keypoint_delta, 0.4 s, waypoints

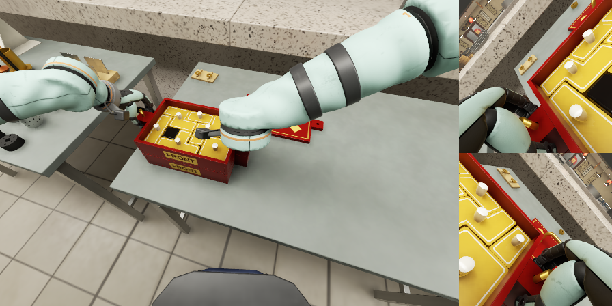R 38 376 286, 0 100 1, 28 -1 96, 30, tips 13 18 104, 20 60 106, 5 60 106. L -243 376 368, 0 100 1, -28 1 -96, 30, tips 13 -17 104, 20 -60 105, 5 -60 106. Base. Camera 471, -1 83 55, 100 1 0

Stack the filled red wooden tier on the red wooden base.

R500501500504501513496501486t501507499i500496499m500496499 L500502499504500514496500486t501493499i499504499m500504499 B500500500
